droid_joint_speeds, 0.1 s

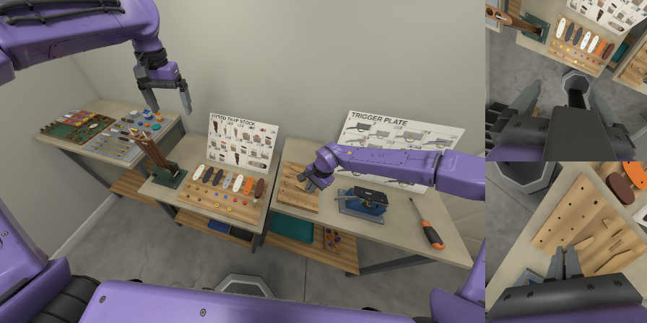R joints 116 43 42 101 86 68 -101, 504 -242 932, 0 0 -100, 79 62 0, 8. L joints 151 25 28 76 0 -105 52, 545 264 1256, 0 0 -100, 0 -100 0, 94. Torso joints 819. Base. Camera 127 8 1530, 64 6 -77, 9 -100 0

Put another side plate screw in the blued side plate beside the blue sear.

[0.35, 0.43, -0.24, -0.18, 0.05, 0.33, -1.50, 1.00, -0.01, 0.01, 0.00, -0.01, 0.00, 0.00, -0.01, 0.00, 0.000, 0.000, 0.000, 0.00]
